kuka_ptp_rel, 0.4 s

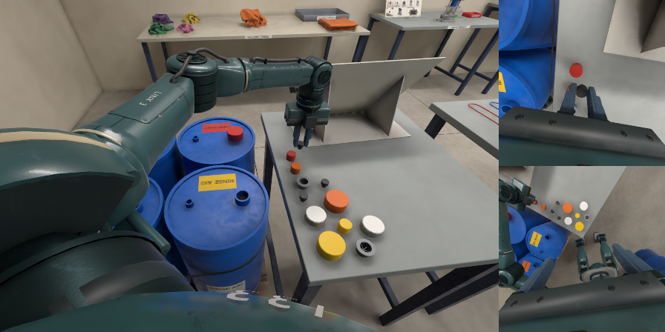R joints 151 -11 -131 49 -15 103 -135, 414 46 478, 0 0 -100, 0 -100 0, 110. L joints 88 32 -97 55 93 -83 67, 603 279 81, -1 0 -100, 70 -71 -1, 21. Torso joints 417. Base. Head 40 44. Camera 92 53 499, 55 46 -69, 64 -77 0

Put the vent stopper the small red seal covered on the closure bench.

R: PTP_REL {A1 0.05, A2 0.03, A3 0.01, A4 0.07, A5 0.01, A6 -0.03, A7 0.02}
L: PTP_REL {A1 -4.48, A2 -5.65, A3 -1.46, A4 -6.82, A5 0.02, A6 4.69, A7 -0.97}
L: GRIP(1.1)
